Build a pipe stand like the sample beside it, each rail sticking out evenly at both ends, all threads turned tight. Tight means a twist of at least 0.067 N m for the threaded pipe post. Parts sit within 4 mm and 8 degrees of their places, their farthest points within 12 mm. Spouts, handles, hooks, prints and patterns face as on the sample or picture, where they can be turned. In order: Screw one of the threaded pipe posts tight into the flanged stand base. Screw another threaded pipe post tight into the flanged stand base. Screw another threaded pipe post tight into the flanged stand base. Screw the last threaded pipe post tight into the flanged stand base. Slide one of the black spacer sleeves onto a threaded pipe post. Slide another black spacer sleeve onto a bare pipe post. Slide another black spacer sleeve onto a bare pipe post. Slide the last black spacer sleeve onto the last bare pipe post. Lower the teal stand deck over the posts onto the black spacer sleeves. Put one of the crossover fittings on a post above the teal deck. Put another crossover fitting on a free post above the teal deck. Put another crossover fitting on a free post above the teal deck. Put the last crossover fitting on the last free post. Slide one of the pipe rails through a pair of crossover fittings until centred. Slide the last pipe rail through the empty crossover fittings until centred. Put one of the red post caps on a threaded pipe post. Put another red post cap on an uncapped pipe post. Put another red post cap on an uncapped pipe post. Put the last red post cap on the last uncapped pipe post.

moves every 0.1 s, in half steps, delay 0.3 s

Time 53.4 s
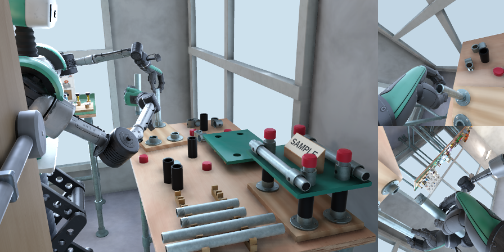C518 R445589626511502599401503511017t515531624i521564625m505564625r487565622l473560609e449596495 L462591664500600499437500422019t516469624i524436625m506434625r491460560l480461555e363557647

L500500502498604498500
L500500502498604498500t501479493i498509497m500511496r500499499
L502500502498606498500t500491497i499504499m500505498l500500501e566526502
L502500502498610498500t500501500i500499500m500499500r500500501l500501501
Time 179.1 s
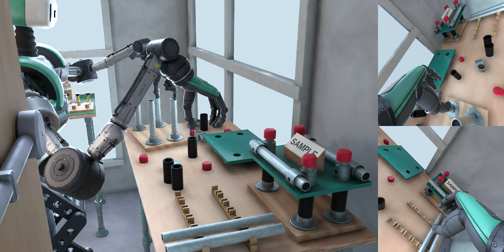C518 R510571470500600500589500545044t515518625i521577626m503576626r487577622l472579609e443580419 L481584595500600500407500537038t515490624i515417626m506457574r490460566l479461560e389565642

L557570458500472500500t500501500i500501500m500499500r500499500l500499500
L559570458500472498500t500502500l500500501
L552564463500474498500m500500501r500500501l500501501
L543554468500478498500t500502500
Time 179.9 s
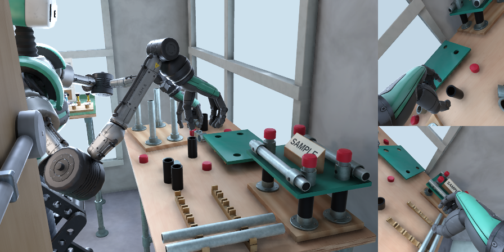C518 R510571470500600500589500545044t515518625i521577626m503576626r487577622l472579609e443580419 L503608579500600499400500501035t515487624i515419626m506456574r490459566l478461560e408576628

hold
L500500500
L500514500
L500540498
L498556498
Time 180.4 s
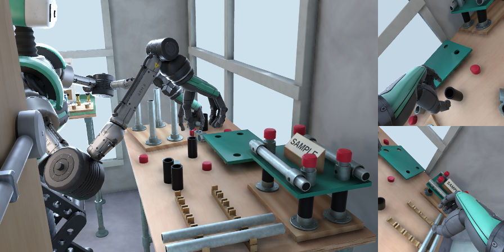C518 R510571470500600500589500545044t515518625i521577626m503576626r487577622l472579609e443580419 L503609579501600499400501500035t515487624i515419626m506457574r490459566l478461560e409577627

L498556500502500500500
L500538500e496506499
L500518500500500500500
hold
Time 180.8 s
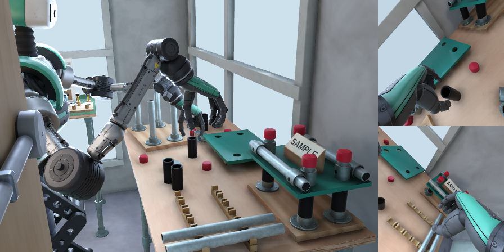C518 R510571470500600500589500545044t515518625i521577626m503576626r487577622l472579609e443580419 L503616579501600500400501500035t515487624i515419626m506457574r490459566l478461560e408580626

hold
hold
hold
hold
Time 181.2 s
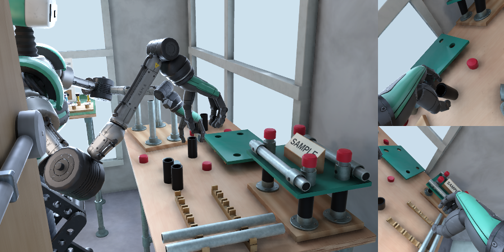C518 R510571470500600500589500545044t515518625i521577626m503576626r487577622l472579609e443580419 L503621579500600500400500500035t515487624i515419626m506457574r490459566l478461560e407581626

L500498500
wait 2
L500498500
hold
Lt500497500i500503500
Lt500494500i500505500
hold
Lt500496500i500505500
Lt500496500i500506500
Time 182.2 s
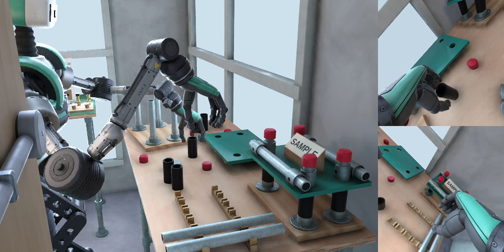C518 R510571470500600500589500545044t515518625i521577626m503576626r487577622l472579609e443580419 L504621579500600500400500500031t515485624i515421626m506457574r490459566l478461560e407580626

Li500506500
Lt500496500i500506500
Lt500496500i500506500
Lt500496500i500506500
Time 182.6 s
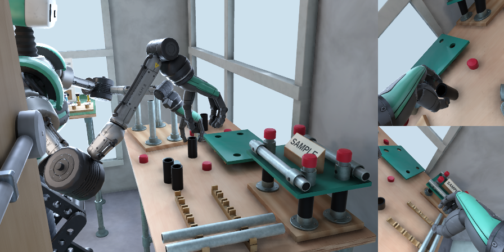C518 R510571470500600500589500545044t515518625i521577626m503576626r487577622l472579609e443580419 L504621579500600500400500500024t515481624i515426626m506457574r490459566l478461560e407580626

Lt500495499i501507498
Lt501483496i502518495m500500498r500500498l501499498
Lt502472491i504528489m500500497r500500497
Lt503469489i505530488l501499497
Lt503469489i506531488m500500497r500500497
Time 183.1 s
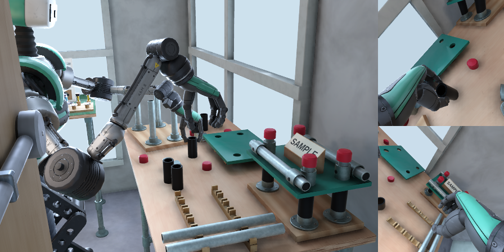C518 R510571470500600500589500545044t515518625i521577626m503576626r487577622l472579609e443580419 L504621579500600500400500500020t515478625i515431626m506457574r490459566l478461560e407580626

Lm500500497r500500497l500500498
Lm500500497l500500498
Lm500500497r500500497l500500498
L500494500
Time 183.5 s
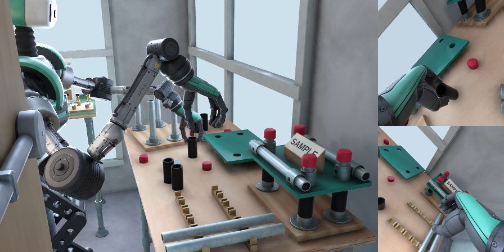C518 R510571470499600500589500545044t515518625i521577626m503576626r487577622l472579609e443580419 L504621579500600500400500500017t516477624i514432625m506457570r490459562l479460556e407581626

L498474502t502469490m500500497r500500497l500499498
L497450506500498500500
L491430519500492500500m500500497r499499498l500499498
L483418534500488500500
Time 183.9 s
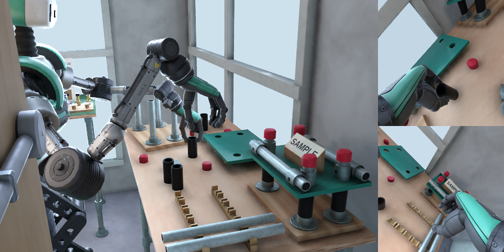C518 R510571470499600500589500545044t515518625i521577626m503576626r487577622l472579609e443580419 L504621579500600500400500500017t516477624i514432625m506457567r491460560l479460554e407580626

L477414545500484500500
L475416549500480500500m500499499r500499499l500499499
L474418551500480500500
L476418551500480500500e487462522
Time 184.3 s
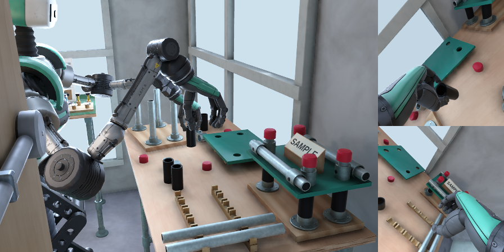C518 R510571470499600500589500545044t515518625i521577626m503576626r487577622l472579609e443580419 L502608583501600500400501495018t516477624i514432625m506457564r490459557l478459552e407576629

L476418551502480500500r500499499
L476418551502480500500
L474420553500480500500
L474420553500480500500
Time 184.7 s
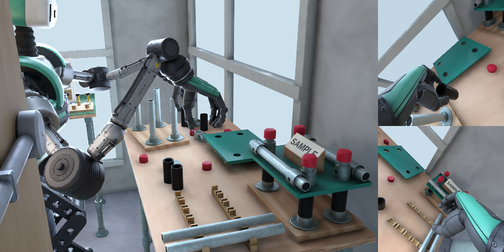C518 R510571470499600500589500545044t515518625i521577626m503576626r487577622l472579609e443580419 L496591593501600500402501480018t516477624i515432625m506456563r490458557l478458551e403569634

L472430556500478500500
L471444560502478500500
L471468560502478500500
L474492551500480502500
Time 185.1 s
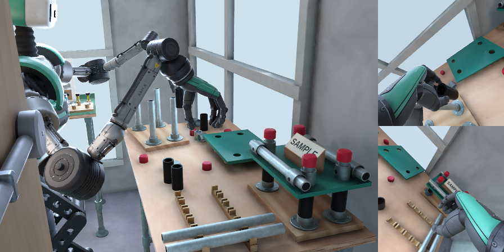C518 R510571470499600500589500545044t515518625i521577626m503576626r487577622l472579609e443580419 L490572606502600500407502464018t516477624i515432625m506456563r490457556l478458551e400561638

L484502530500488500500
L494500511t501469489m500499500
L500498500
hold
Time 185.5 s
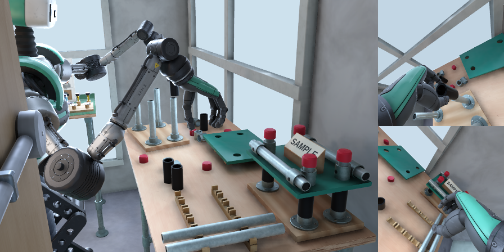C518 R510571470500600500589500545044t515518625i521577626m503576626r487577622l472579609e443580419 L485567617501600501413502452018t516477624i515432625m506456563r490457556l478458551e396560640

hold
hold
L498504500
L498510498
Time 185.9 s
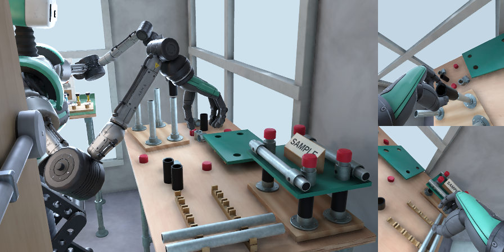C518 R510571470499600500589500545044t515518625i521577626m503576626r487577622l472579609e443580419 L485567618502600501413502450018t514477624i515432625m506455563r490457556l478458551e395560641

L500516498e493500503
L500518498
L500514500
L498512500500500502500
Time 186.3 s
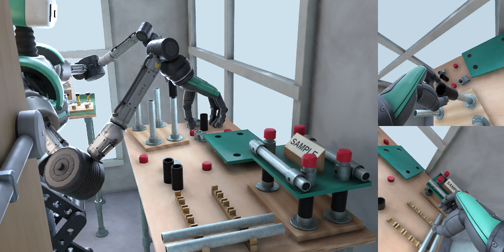C518 R510571470500600500589500545044t515518625i521577626m503576626r487577622l472579609e443580419 L484569618501600501413502450018t514477624i515432625m506455563r490457556l478458551e395560641

L500506500
L500502500
hold
hold
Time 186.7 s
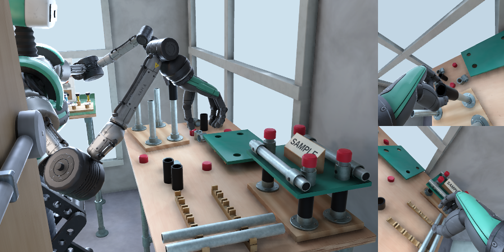C518 R510571470500600500589500545044t515518625i521577626m503576626r487577622l472579609e443580419 L484572618501600501413501450018t514477624i515432625m506455563r490457556l478458551e393561641

L498506502493500495500
L497516504483500489500t504469489
L497528506476500484500
L497534508472500482500
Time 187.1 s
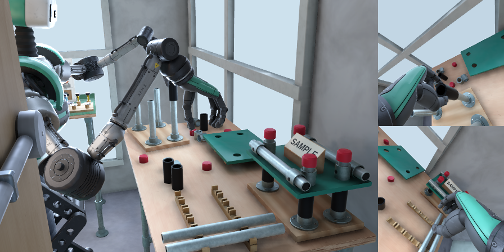C518 R510571470499600500589500545044t515518625i521577626m503576626r487577622l472579609e443580419 L484573618502600499413501450018t514477624i515432625m506455563r490457556l478458551e392561641

L495538507468500481500
L497538506468500481500
L497538506468500481500
L497540506468500481500
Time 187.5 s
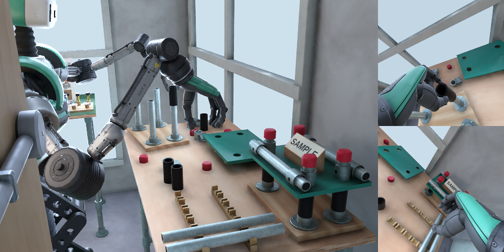C518 R510571470500600500589500545044t515518625i521577626m503576626r487577622l472579609e443580419 L484580618513597480413501450018t514477624i515432625m506455563r490457556l478458551e381565644

L497540506467500479500
L497544506468500481500
L497558506478500487500
L499578504489500492500
